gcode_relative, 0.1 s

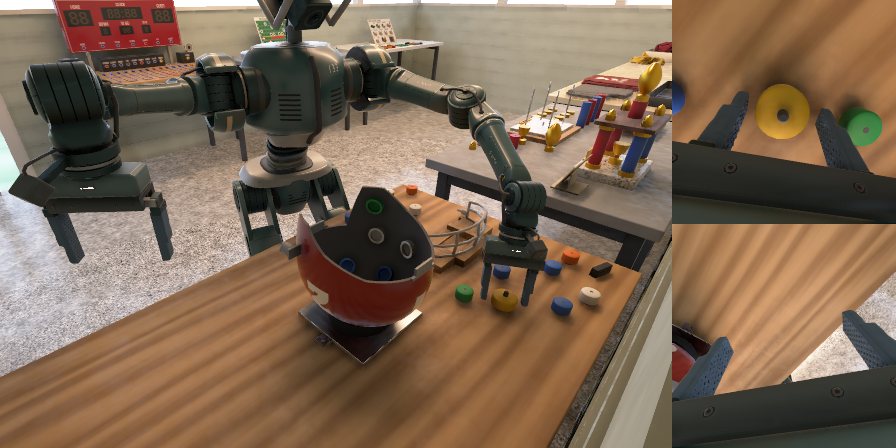R 503 -474 258, -1 -1 -100, -42 -91 1, 110. L 659 172 25, 20 -19 -96, -69 -72 0, 68. Base. Camera 1020 -420 556, -75 41 -51, 48 88 0

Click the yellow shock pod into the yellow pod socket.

T2 G91 G1 X0.0 Y0.2 Z-0.3
